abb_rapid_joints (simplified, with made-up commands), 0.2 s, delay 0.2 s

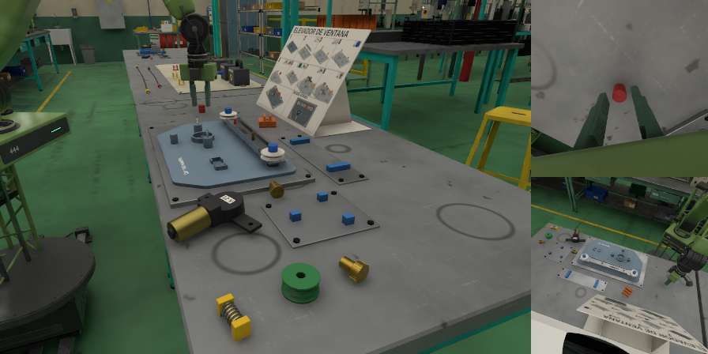R joints -13 32 119 0 29 -72, 711 157 22, 0 0 -100, 100 -8 0, 36. Torso joints 561. Base. Camera 1014 -997 301, -7 90 -42, 100 7 -1
MoveAbsJ [-13.5,31.9,118.8,0.3,29.2,-72.3], v10, fine, tool0;
g_MoveTo 35.9;
Set_torso [560.8];
Set_base [0.0,0.0,0.0];

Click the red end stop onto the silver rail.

MoveAbsJ [-13.5,32.7,119.2,0.3,28.0,-72.3], v20, fine, tool0;
Set_base [-0.1,0.0,0.0];
